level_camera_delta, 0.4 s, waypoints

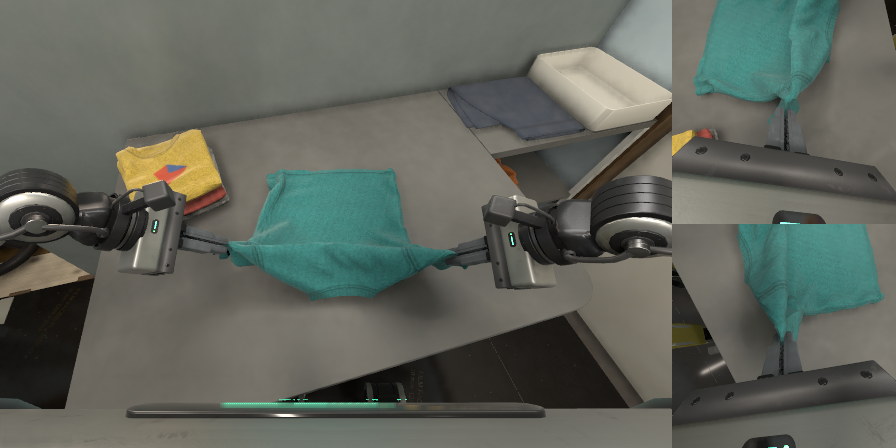R 187 392 201, -45 86 24, 0 -27 96, 3. L -191 392 222, 55 80 23, 0 27 -96, 3. Base. Head 0 56. Camera 1278, 0 83 56, 100 0 0

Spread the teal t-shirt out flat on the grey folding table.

R500500500500500500497 L500499500500500500498 E500499
